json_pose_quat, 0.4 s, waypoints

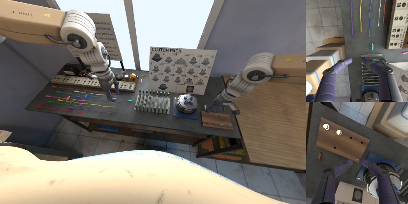R 406 -290 903, 0 1 -100, -37 93 1, 19, tips 0 -18 146, 0 18 147. L 373 248 992, 0 0 -100, 100 0 0, 23, tips 0 20 146, 0 -20 147. Base. Head 8 57. Camera 87 10 1427, 53 8 -84, 14 -99 0
{"right": {"position": [0.406, -0.290, 0.903], "rotation": [0.002, -0.189, 0.982, 0.003], "gripper": 0.019, "thumb": [0.000, -0.018, 0.146], "index": [0.000, 0.018, 0.147]}, "left": {"position": [0.373, 0.248, 0.992], "rotation": [0.001, 0.706, 0.708, -0.002], "gripper": 0.023, "thumb": [0.000, 0.020, 0.146], "index": [0.000, -0.020, 0.147]}, "base": [0.000, 0.000, 0.000], "head": [0.141, 1.001]}

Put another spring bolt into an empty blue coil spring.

{"right": {"position": [0.377, -0.348, 0.883], "rotation": [0.000, -0.549, 0.836, 0.001]}, "left": {"position": [0.373, 0.249, 0.992], "rotation": [0.000, 0.706, 0.708, -0.001]}}
